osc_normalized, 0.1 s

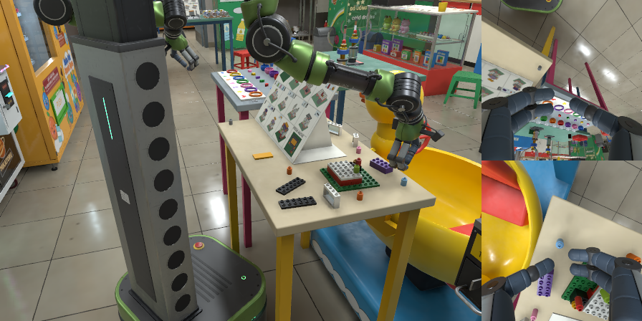R 378 -553 59, 0 -3 -100, -100 7 -1, 19, tips 0 -19 129, 12 17 131, -12 18 131. L 272 239 243, 42 4 -91, -1 100 4, 20, tips 0 19 130, 12 -18 131, -12 -18 131. Base. Camera -543 -845 542, 62 63 -46, 70 -71 -3

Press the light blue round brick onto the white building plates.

[0.007, -0.011, -0.037, 0.000, 0.000, 0.000, 0.70, 0.000, 0.000, 0.000, 0.000, 0.000, 0.000, 0.000, 0.000, 0.000, 0.000, 0.000, 0.000, 0.000, 0.000, 0.000, 0.68, 0.000, 0.000, 0.000, 0.000, 0.000, 0.000, 0.000, 0.000, 0.000, 0.000, 0.000, 0.000]
